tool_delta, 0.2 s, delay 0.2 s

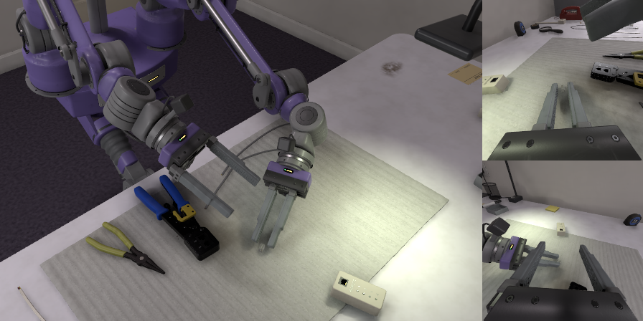R -5 548 513, 77 40 -49, -54 1 -84, 70. L 40 656 506, -38 42 -82, -91 0 42, 19. Camera 679, 0 68 73, 100 0 0

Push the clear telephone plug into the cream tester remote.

R500500500 L496500503
